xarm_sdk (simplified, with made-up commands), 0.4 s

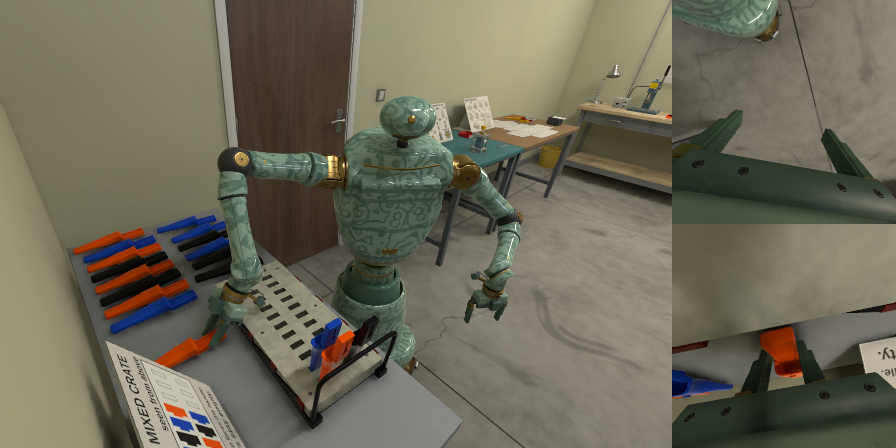R 470 -592 782, 32 -50 -80, 84 54 0, 35. L 339 327 627, 0 0 -100, 0 100 0, 110. Base. Camera 1149 -400 1515, -85 16 -49, 16 99 6
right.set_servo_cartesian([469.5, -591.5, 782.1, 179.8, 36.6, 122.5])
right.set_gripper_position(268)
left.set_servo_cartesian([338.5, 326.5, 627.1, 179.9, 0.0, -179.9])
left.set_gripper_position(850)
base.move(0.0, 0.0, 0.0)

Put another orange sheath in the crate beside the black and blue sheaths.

right.set_servo_cartesian([470.8, -586.1, 827.5, 176.9, 33.6, 117.1])
right.set_gripper_position(193)
left.set_servo_cartesian([338.6, 326.4, 627.1, 179.9, 0.0, -179.9])
